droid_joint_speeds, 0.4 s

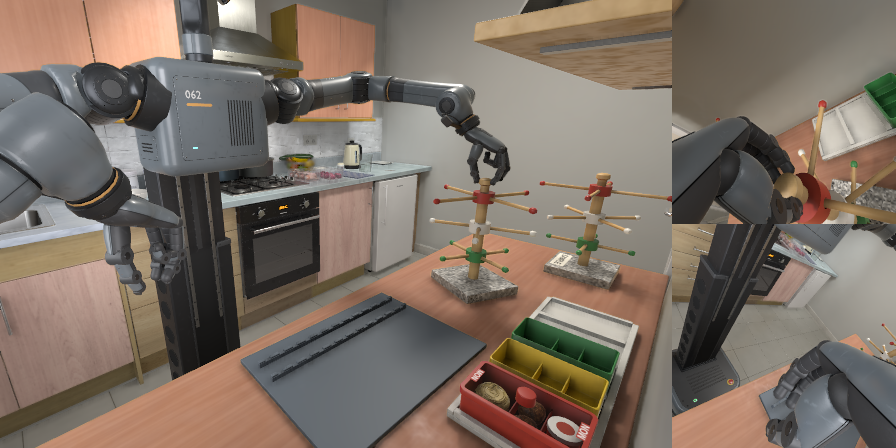R joints 11 83 -22 101 -62 86 79, 387 -298 258, 0 0 -100, -40 91 0, 22, tips 17 28 123, 25 67 125, 6 66 125, -13 40 66. L joints 45 99 -53 85 -92 46 -162, 586 490 321, 0 5 -100, -98 -22 -1, 24, tips 17 -26 123, 25 -66 125, 6 -67 125, -13 -42 57. Torso joints 833. Base. Camera 872 -457 474, -62 72 -30, 76 65 0

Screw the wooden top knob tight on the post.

[0.00, 0.00, 0.00, 0.00, 0.00, 0.00, 0.00, 0.77, 0.000, 0.000, 0.000, 0.000, 0.000, 0.000, 0.000, 0.000, 0.000, 0.000, 0.000, 0.000, 0.03, 0.01, -0.01, 0.05, -0.15, 0.05, 0.27, 0.71, -0.005, 0.053, 0.014, 0.002, -0.028, 0.007, 0.000, -0.026, 0.009, 0.000, 0.000, 0.000, 0.000, 0.000, 0.000, 0.000]
